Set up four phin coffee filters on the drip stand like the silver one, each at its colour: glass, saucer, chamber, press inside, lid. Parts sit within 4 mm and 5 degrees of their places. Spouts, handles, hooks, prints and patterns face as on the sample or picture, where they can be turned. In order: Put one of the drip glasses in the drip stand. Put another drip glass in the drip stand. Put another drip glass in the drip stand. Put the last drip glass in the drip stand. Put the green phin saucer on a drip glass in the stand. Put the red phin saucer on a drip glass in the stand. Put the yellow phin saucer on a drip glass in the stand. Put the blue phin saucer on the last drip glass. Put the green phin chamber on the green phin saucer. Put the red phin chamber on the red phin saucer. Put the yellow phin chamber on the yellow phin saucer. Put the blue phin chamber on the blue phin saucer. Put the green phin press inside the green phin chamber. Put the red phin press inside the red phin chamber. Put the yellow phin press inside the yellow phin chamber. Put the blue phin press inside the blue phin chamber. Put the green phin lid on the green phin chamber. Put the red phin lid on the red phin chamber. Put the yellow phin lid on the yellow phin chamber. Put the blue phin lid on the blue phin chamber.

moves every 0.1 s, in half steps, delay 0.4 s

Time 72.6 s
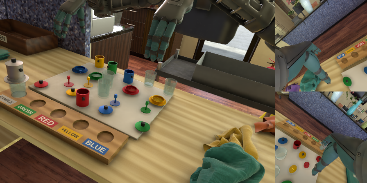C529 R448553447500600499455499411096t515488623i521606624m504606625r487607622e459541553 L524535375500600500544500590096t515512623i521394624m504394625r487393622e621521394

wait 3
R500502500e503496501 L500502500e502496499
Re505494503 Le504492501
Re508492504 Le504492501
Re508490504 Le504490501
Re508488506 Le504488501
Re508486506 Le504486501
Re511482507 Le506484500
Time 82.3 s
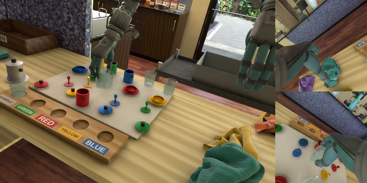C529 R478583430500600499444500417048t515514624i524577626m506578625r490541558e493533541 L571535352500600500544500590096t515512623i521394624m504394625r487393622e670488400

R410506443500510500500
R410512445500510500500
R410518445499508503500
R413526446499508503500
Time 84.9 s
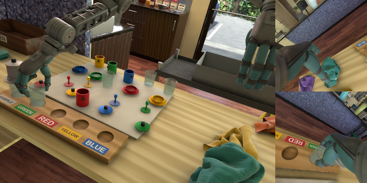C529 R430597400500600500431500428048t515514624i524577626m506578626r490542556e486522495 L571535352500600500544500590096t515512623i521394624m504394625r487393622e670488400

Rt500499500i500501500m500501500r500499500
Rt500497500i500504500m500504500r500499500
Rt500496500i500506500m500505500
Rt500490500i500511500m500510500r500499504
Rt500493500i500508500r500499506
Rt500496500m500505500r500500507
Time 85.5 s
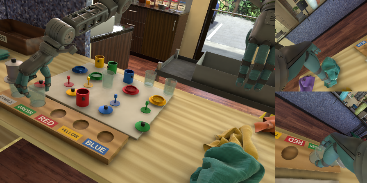C529 R429597400500600500431500428052t515512624i524579626m506580626r490542556e486522495 L571535351500600500544500590096t515512623i521394624m504394625r487393622e670488400

R500498500r500499506
R500482500t500501500
R503462501
R509442508r500500501
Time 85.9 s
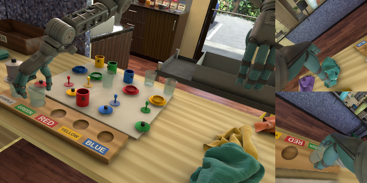C529 R429597400500600500431500428070t515504624i524589626m506589626r490541562e486522495 L571535351500600500544500590096t515512623i521394624m504394625r487393622e670488400

R519432519
R541448541500496500500
R564476561502494499500e499526593
R577494574501492497500
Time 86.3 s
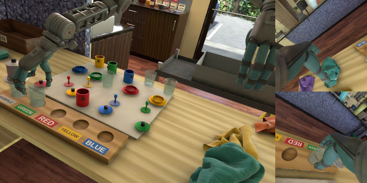C529 R430589401500600500431500428069t515505624i524589626m506589626r490540565e485523500 L571535351500600500544500590096t515512623i521394624m504394625r487393622e670488400

R577498576499492498500
R575502574499492498500
R575504574502492499500
R575506574502492499500
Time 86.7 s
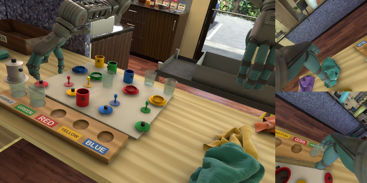C529 R442582413499600500433500425069t515505624i524589626m506589626r490540566e484528518 L571535352500600500544500590096t515512623i521394624m504394625r487393622e670488400

R575506574499492498500
R574508572499492498500
R574510572502490499500
R574514572502492499500
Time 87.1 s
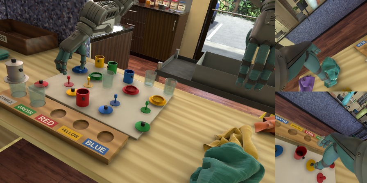C529 R458582429499600500438500422069t515505624i524589626m506589626r490540566e488530538 L571535351500600500544500590096t515512623i521394624m504394625r487393622e670488400

R571516569500494500500
R562522560499494498500
R547526546
R525522525500498500500e509492522
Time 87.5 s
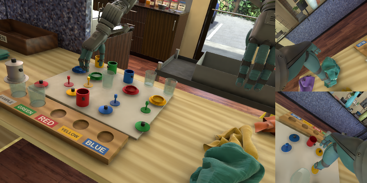C529 R474584445499600500443500418069t515505624i524589626m506589626r490540566e493528556 L571535351500600500544500590096t515512623i521394624m504394625r487393622e670488400

R509516508e499496504
Re499500498
R497502499
hold
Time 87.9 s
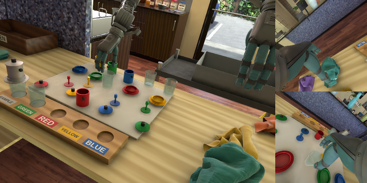C529 R485589455500600500445500416069t515505624i524589626m506589626r490540566e498525566 L571535352500600500544500590096t515512623i521394624m504394625r487393622e670488400

R500500500
hold
hold
R503506501
R503514503
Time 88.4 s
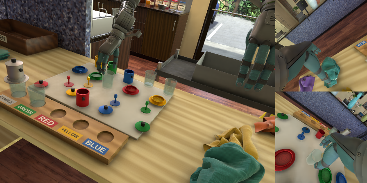C529 R485590455500600500446500416069t515505624i524589626m506589626r490540566e498525566 L571535351500600500544500590096t515512623i521394624m504394625r487393622e670488400

R503522503
R503528501
R502528499
R500524500
R498516501
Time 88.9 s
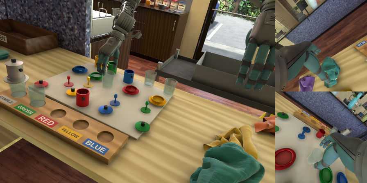C529 R485593456500600500446500416069t515505624i524589626m506589626r490540566e499526566 L571535352500600500544500590096t515512623i521394624m504394625r487393622e670488400

R500510500
hold
hold
hold
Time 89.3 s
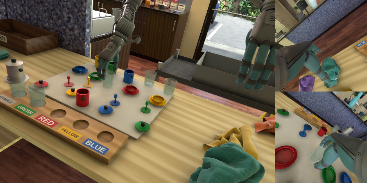C529 R485598456500600500446500416069t515505624i524589626m506589626r490540566e501527565 L571535352500600500544500590096t515512623i521394624m504394625r487393622e670488400

Rt500505500i500496500m500495500
hold
Ri500496500m501495500
Rt500504500i500496500m501495500
Rt500504500i500495500m500495500
Rt500504500i500495500m500495500
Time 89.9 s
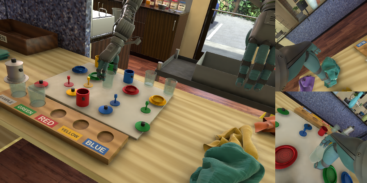C529 R485598455500600500446500416064t515507624i524587626m506587626r490540566e501527565 L571535351500600500544500590096t515512623i521394624m504394625r487393622e670488400

Rt500504500i500495500m500494500
Rt500504500i500495500m500499500
Rt500499500i500495500
Rt500503500i499499500m500497499
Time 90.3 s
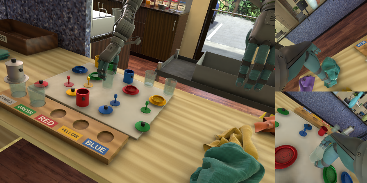C529 R485598455500600500446500416054t515512624i524581626m506581626r490540566e501527565 L571535351500600500544500590096t515512623i521394624m504394625r487393622e670488400

Rt501509499i499497499m500494498r500500498
Rt501516498i499495499m500492498r500500497
R500498500t501516498i499494499
R499482498i499492499m500492498r500500497
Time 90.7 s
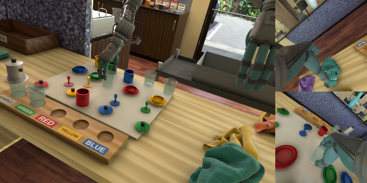C529 R485598455500600500446500416051t515512625i524578626m506579626r490540566e501527565 L571535351500600500544500590096t515512623i521394624m504394625r487393622e670488400

R496464495r500500497
R482450472
R472444446r500501497
R461448425
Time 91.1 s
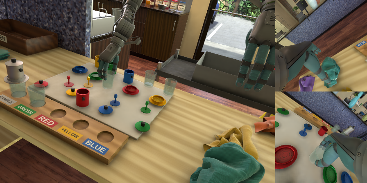C529 R485598456500600500445500416049t515514624i524578625m506578625r490540563e501527565 L571535351500600500544500590096t515512623i521394624m504394625r487393622e670488400

R458460417500498500500
R455468414r500501498
R454472412
R454476412
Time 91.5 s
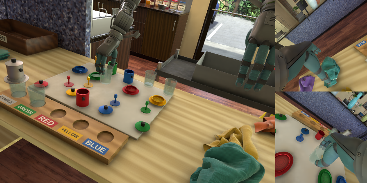C529 R481587448500600500445500416049t515514624i524577625m506577625r490541559e495529557 L571535352500600500544500590096t515512623i521394624m504394625r487393622e670488400

R454482410r500501499e476500409
R452488411
R452492411
R454498410500498500500
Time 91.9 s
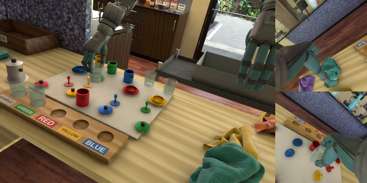C529 R471581429500600500446500416049t515514624i524577625m506577625r490542557e490531538 L571535352500600500544500590096t515512623i521394624m504394625r487393622e670488400

R454506410
R455522414
R460538423
R472552446
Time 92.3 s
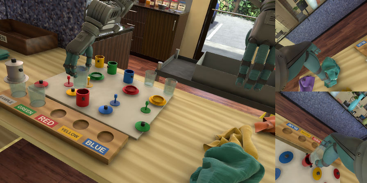C529 R461579409500600500446500416049t515514624i524577625m506577625r490543556e487530517 L571535352500600500544500590096t515512623i521394624m504394625r487393622e670488400

R484556471499500503500
R493544492
R499524498t500515498i500493499m500492499
R497508499
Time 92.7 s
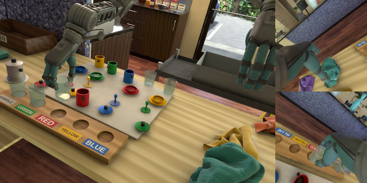C529 R452585391501600500447501415049t515514624i524577625m506577625r490543556e488525498 L571535351500600500544500590096t515512623i521394624m504394625r487393622e670488400

hold
R501500502
hold
hold
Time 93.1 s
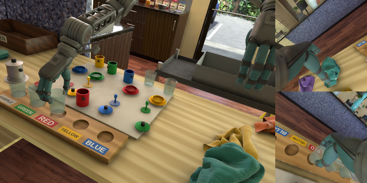C529 R451592389500600500447500415048t515514624i524577625m506577625r490543556e490524494 L571535352500600500544500590096t515512623i521394624m504394625r487393622e670488400

hold
R503504501
R503510503
R503514501
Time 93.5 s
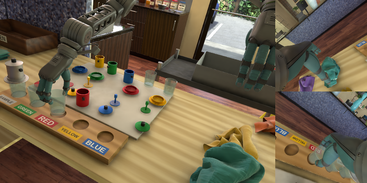C529 R451593389500600500447500415048t515514624i524577625m506577626r490543556e490525495 L571535352500600500544500590096t515512623i521394624m504394625r487393622e670488400

R500514500
R499510498
R500510500
R500506500
R500504500
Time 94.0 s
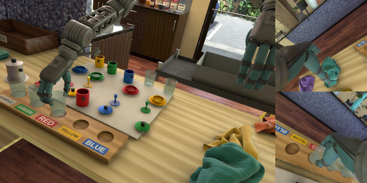C529 R451595390500600500447500415048t515514624i524577625m506577626r490543556e491525494 L571535352500600500544500590096t515512623i521394624m504394625r487393622e670488400

hold
hold
hold
hold
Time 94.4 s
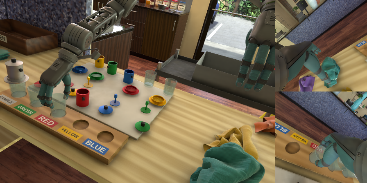C529 R451597390500600500447500415048t515514624i524577625m506577626r490543556e491525494 L571535352500600500544500590096t515512623i521394624m504394625r487393622e670488400

R500502500t501512499i499495500m500494499
Rt500504500i500498500m500498500
Rt500499500i500501500m500501500
Rt500497500i500503500m500503500
Rt500495500i500505500m500505500
Rt500490500i500511500m500512500r500498504
Rt500494500i499509500m500509500r500499505
Ri499505500r500499505
R500496500r500499506
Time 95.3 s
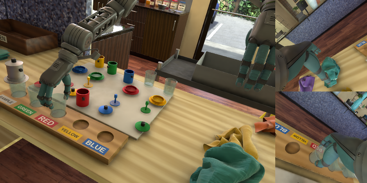C529 R451597390500600500447500415053t515511624i525579625m506580626r490543556e491525494 L571535351500600500544500590096t515512623i521394624m504394625r487393622e670488400

R500480500
R501462504
R516446518500502500500m500499500
R535438535500504500500r500500501
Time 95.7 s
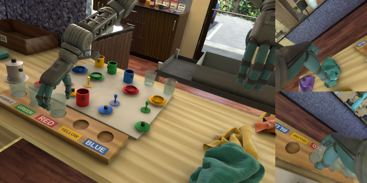C529 R451597390500600500447500415069t515504624i524589626m507589626r490541561e491525494 L571535351500600500544500590096t515512623i521394624m504394625r487393622e670488400

R556450555502506499500
R569468568502506499500
R577482574499506498500e513526584
R576490578499508498500e517522583
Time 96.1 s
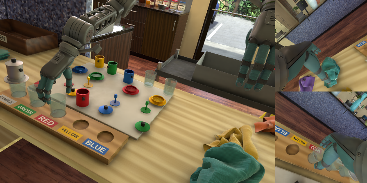C529 R454588392499600500446499416069t515504624i524589626m507589626r490540565e490528502 L571535351500600500544500590096t515512623i521394624m504394625r487393622e670488400

R576494578500508500500
R577496576502508499500
R577498576502508499500
R576500576500508500500
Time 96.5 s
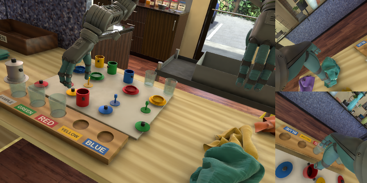C529 R468581407500600499442499418069t515504624i524589626m507589626r490540566e493533520 L571535351500600500544500590096t515512623i521394624m504394625r487393622e670488400

R577504576500508500500
R577504576501508497500
R577506576501508497500e534496567
R576506576500508500500e534492567
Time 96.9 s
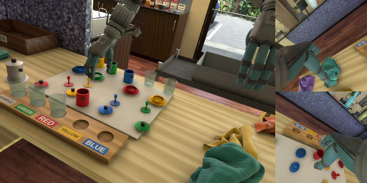C529 R485580423499600500437499422069t515504624i524589626m507588626r490540566e500536537 L571535351500600500544500590096t515512623i521394624m504394625r487393622e670488400

R576508576500508500500e540490565
R577510576502508499500e544486563
R577510574502508499500e543482562
R575512574500508500500e541478562
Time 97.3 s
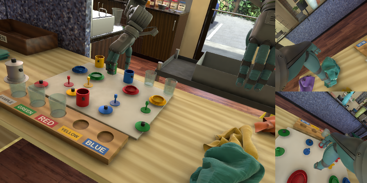C529 R501581440500600500432500426069t515504624i524589626m507588626r490540566e508536552 L571535351500600500544500590096t515512623i521394624m504394625r487393622e670488400

R574516577500508500500e539474561
R572518573500506500500
R562522562500504500500
R549524547502504499500
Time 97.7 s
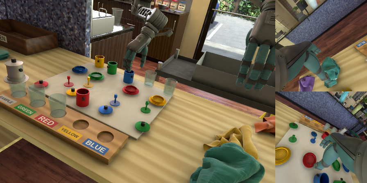C529 R518583457500600500428500431069t515504624i524589626m507588626r490540566e517532566 L571535351500600500544500590096t515512623i521394624m504394625r487393622e670488400

R528520527
R509516510
R498510501500500500500
hold
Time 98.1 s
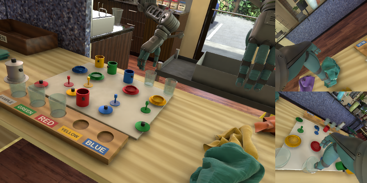C529 R533587471500600500425500434069t515504624i524589626m507588626r490540566e524527576 L571535352500600500544500590096t515512623i521394624m504394625r487393622e670488400

R500500500
hold
hold
R504506501
